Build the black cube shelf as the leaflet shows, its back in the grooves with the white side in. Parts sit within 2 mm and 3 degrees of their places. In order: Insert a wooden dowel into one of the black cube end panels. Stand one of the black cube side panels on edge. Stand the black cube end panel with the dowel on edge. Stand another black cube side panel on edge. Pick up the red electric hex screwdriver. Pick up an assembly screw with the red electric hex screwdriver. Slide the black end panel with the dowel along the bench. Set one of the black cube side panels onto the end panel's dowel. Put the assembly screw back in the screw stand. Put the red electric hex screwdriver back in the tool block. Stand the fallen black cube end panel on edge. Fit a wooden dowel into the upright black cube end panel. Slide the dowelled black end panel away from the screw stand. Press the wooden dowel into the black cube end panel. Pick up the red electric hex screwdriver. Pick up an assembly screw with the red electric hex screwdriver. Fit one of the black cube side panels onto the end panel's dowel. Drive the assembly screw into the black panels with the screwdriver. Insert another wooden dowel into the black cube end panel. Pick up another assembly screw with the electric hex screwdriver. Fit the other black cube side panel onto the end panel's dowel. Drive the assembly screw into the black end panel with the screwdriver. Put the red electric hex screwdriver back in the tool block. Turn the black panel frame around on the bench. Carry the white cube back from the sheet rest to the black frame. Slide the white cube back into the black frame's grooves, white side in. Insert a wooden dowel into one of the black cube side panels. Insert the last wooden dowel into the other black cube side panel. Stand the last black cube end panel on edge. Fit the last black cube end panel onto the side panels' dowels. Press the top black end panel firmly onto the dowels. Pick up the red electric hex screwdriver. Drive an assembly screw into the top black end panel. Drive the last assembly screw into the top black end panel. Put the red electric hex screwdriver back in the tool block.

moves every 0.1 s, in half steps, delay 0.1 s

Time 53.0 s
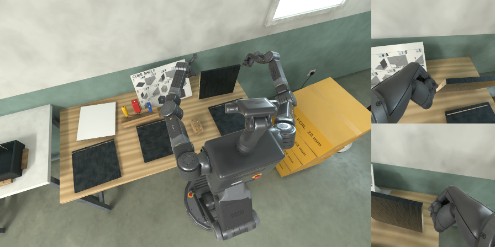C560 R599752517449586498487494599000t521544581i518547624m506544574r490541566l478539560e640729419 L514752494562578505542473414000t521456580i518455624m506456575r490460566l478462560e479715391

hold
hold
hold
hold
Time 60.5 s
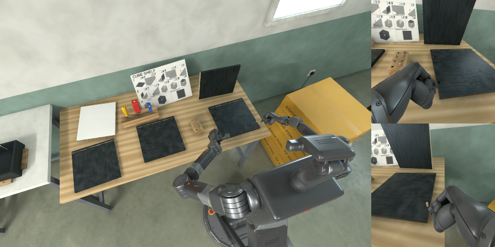C560 R635808433436577492484497599000t521544581i518547624m506544574r490541566l478539560e703757344 L557808407555577532547503412000t521456580i518455624m506456575r490460566l478462560e495761307

hold
hold
hold
R500498500
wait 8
R498508499 L498510499
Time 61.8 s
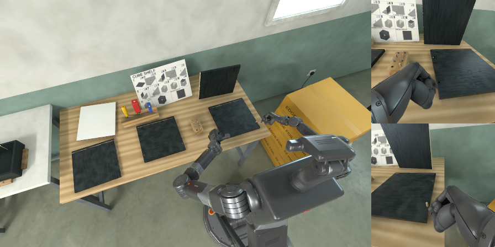C560 R635809434436577492484497599000t521544581i518547624m506544574r490541566l478539560e703757345 L557808407555577532547503412000t521456580i518455624m506456575r490460566l478462560e495761307

R500520497 L498522499
R500534497501498498500 L498536499e511510499
R500540497 L500540500e514512498
R495538496 L503538500e516512500
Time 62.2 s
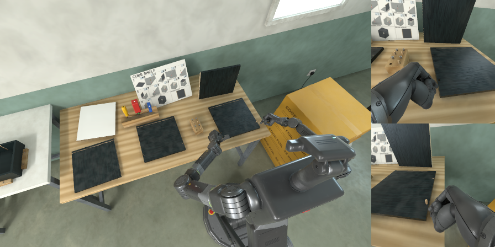C560 R635812433436577492484496599000t521544581i518547624m506544574r490541566l478539560e702758344 L557812407555577532547503412000t521456580i518455624m506456575r490460566l478462560e496762307

R493528497 L507530501
R487514494 L510516503502500501500
R485504496 L510506503
L507498503
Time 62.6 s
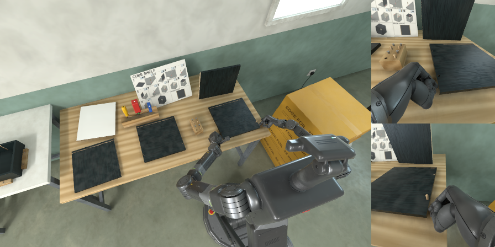C560 R634818433437577492483496599000t521544581i518547624m506544574r490541566l478539560e698761344 L559819407555577532547503412000t521456580i518455623m506456575r490460566l478462560e499764307

hold
Ri499501500
Li499498501
R491500495i500502501
R489500494i499503501 L510498500i499496501
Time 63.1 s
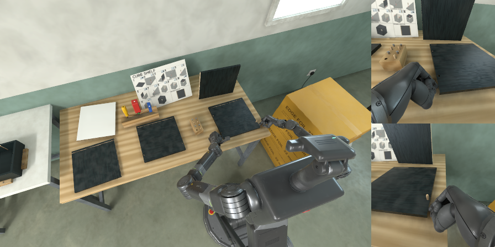C560 R634818433437577493484496599000t521544580i517547624m506544574r490541566l478539560e698761344 L559819408554577533548504412000t521456580i518455623m506456575r490460566l478462560e500765307

R485500493 L513500500i499495501
R483500492i500501500 L514500501
R481500492 L516500503i499495502
R481502492 Li499495502
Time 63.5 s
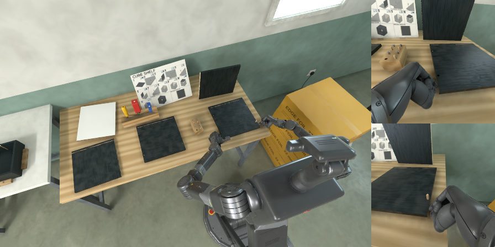C560 R634818433437577493484495599000t521544581i517549625m506544574r490541566l478539560e698761344 L559818408554577533548504412000t521456580i517454624m506456575r490460566l478462560e500765307

Ri500499500 Li499494502
Li499496501
hold
Ri500496499
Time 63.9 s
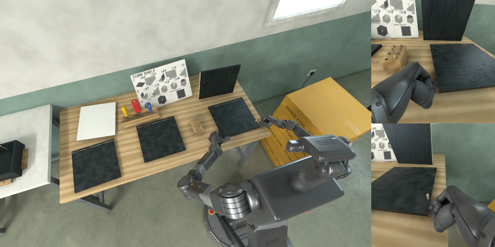C560 R634818433437578494484495599000t521544581i517552626m506544574r490541566l478539560e698761344 L559818408554577533548505412000t521456580i517450625m506456575r490460566l478462560e500765307

Ri501495498 Li499499500
Ri501494498 Li499500500
R482500491i501496499 L517500501i500501500
R483486489i501491497 L518486499
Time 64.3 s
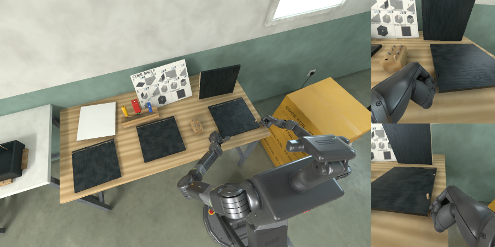C560 R634818433437578494484495599000t521544581i517552626m506544574r490541566l478539560e698761344 L559818408554577534548505413000t521456580i517449625m506456575r490460566l478462560e500765307

R484468487i501495498 L518468497i499500500
R484442487i501492498 L518442494i500502499
R487424484 L520422491i500503499
R488416483i501493498 L519412489i501507498e474474513
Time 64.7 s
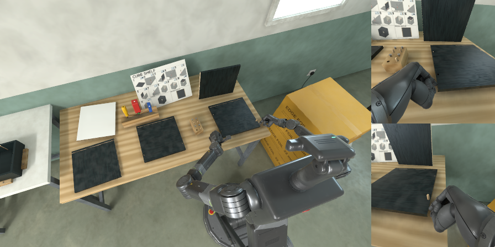C560 R634815432438578493484496599000t521544581i517550625m506544574r490541566l478539560e701759344 L559815408553578533549504413000t521456580i516446626m506456575r490460566l478462560e498764307

R488414483 L519410489i502511497
R490416484 L518412491
R489414486i501493497 L516412493i502511497
R488414490 L515410497e481470521
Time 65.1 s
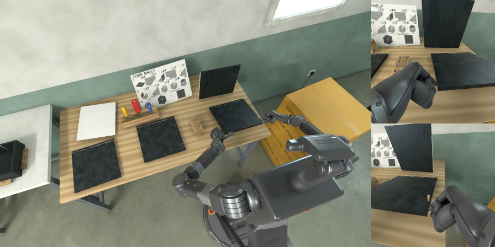C560 R634800431438578493484496599000t521544581i517549625m506544574r490541566l478539560e708752343 L559801406553578533549504413000t521456580i516446626m506456575r490460566l478462560e493759309

R485414493 L514410498i501509497e481468526
R484414497i501493497 L513408503e485466529
R484416500i501494498 L512410507i502509497
R483414505 L511410512i501508497
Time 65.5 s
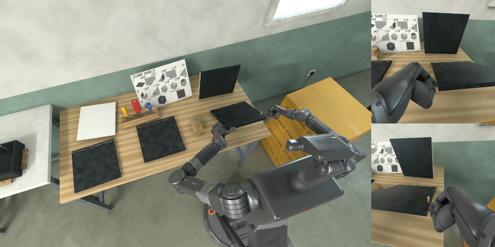C560 R634783431438578493484496599000t521544581i517546624m506544574r490541566l478539560e713745345 L559784406553578533549504413000t521456580i517451625m506456575r490460566l478462560e489753312

R480418509 L509412515
R476424520i501496498 L506418525i501507497
R472430531 L501426537e499462543
R468440543 L497438552
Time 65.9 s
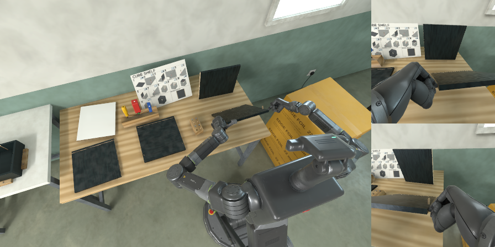C560 R634770433438578493484496599000t521544580i518546624m506544574r490541566l478539560e713741350 L558770408553578533549504413000t521456580i517453624m506456575r490460566l478462560e487747317

R464450554 L492448561i501507497
R461460561 L492458568
R461466561 L492464568
R462474554 L494470559
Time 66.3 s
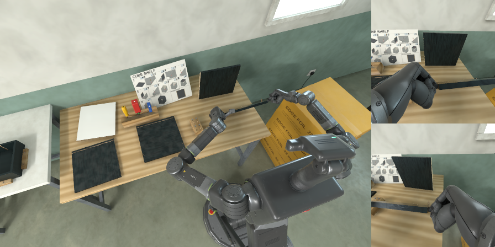C560 R630759445437578493484496599000t521543580i518544623m506544574r490541566l478539560e705742360 L555759420554578533548504412000t521456580i518457623m506456575r490460566l478462560e488741325

R466480539 L498476547i500501500
R474488520i500499500 L506484528
Li500499500
Ri500500501 Li500499500
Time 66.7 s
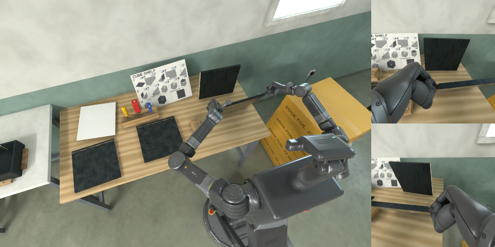C560 R626755455437578493484496599000t521543580i518544623m506544574r490541566l478539560e698742368 L551755430554578533548504412000t521456580i518457623m506456575r490460566l478462560e490737330

R483500492 Li499498501
Ri500503501 Li499498501
Ri500501500 Li499497501
hold
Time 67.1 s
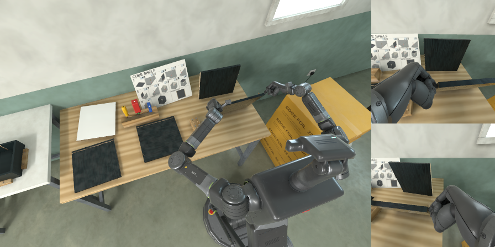C560 R626755455437578493484496599000t521544581i518545623m506544574r490541566l478539560e697742369 L551755430554578533548504412000t521456580i518455624m506456575r490460566l478462560e490737330

hold
Ri500502501
Ri499503502 Li500501500
hold
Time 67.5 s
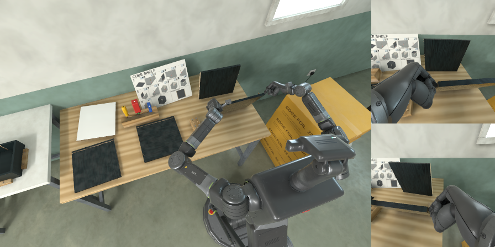C560 R626755455437578493484496599000t521544581i518545623m506544574r490541566l478539560e697742369 L551755430554577533548504413000t521456580i517451625m506456575r490460566l478462560e490737330

Ri500501501
Ri500503501
Li500501500
hold
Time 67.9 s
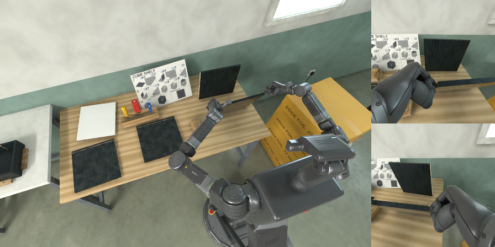C560 R626754455437578493484496599000t521544581i517547624m506544574r490541566l478539560e697742369 L551755430554577533548504413000t521456580i517452624m506456575r490460566l478462560e490737330

hold
Ri500502500
hold
R484502495497498500500i500501500 L514500501500504497500
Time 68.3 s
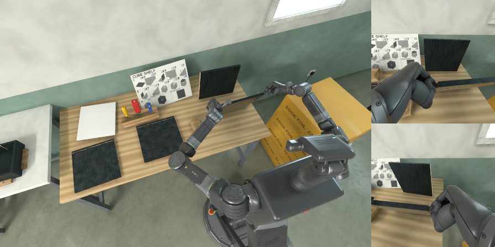C560 R626754455437577493484496599000t521544581i517549625m506544574r490541566l478539560e697742369 L551755430554577533548504413000t521456580i517452624m506456575r490460566l478462560e490737330

R482500503493498499500 L512496510495504496500
R476498517488498498500 L510494523491504495500e513480526
R472496531484498497500i500499500 L504490539485502493500e520470539
R468494543479498494500i500498500 L501488550481502492500e529464547
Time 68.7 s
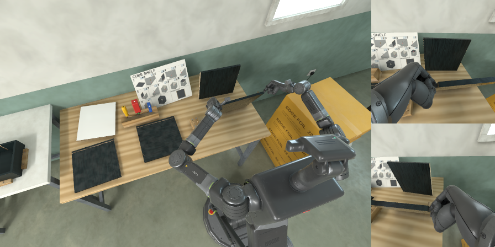C560 R626754458438578490484500599000t521544581i517549624m506544574r490541566l478539560e695741371 L550754432555578530548500412000t521456580i517452624m506456575r490460566l478462560e491736332

R467492548477498494500i501497499 L499486556479502491500e537464550
R465492549477498494500i501496498 L499486556479504491500
R464494548477498494500 L497488554479504491500
R464494545478498492500i500500499 L500490551479502491500
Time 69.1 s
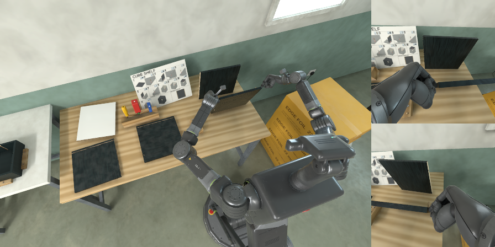C560 R623753468442578478485516598000t521544581i518545623m506544574r490541566l478539560e683735382 L547753443559579518547485413000t521456580i517452624m506456575r490460566l478462560e496729340

R465494541479498494500i500502501 L501494550479502491500
R467496538481498495500 L502496545481502492500
R468498530485498496500i500499500 L505498535485502493500
R469500519490498497500 L508498525491502495500
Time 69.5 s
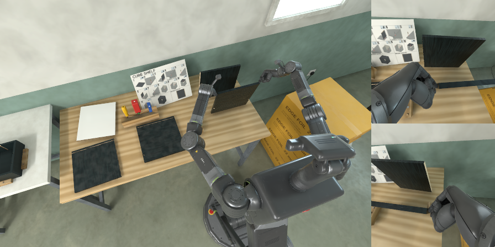C560 R620752477445577468485529595000t521544581i518543622m506544574r490541566l478539560e668723392 L545751452562578508546471416000t521456580i517454624m506456575r490460566l478462560e506721350

R472498506494498498500i500499500 L511500512495502496500i500498501
R475498496
Li499497501
Li500497501
